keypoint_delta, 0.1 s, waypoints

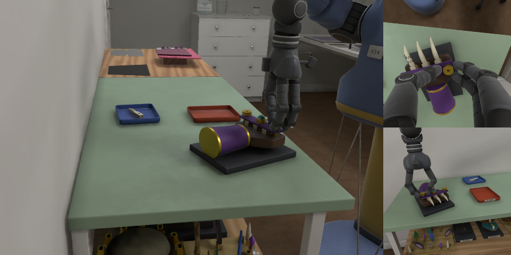R 218 302 898, 0 100 0, 21 0 -98, 24, tips 0 -24 176, 15 23 178, -15 22 178. Camera 1225, 1 34 94, 100 -3 0

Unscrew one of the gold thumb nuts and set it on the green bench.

R501502500527500493477500507t500500500i500499500m500499500
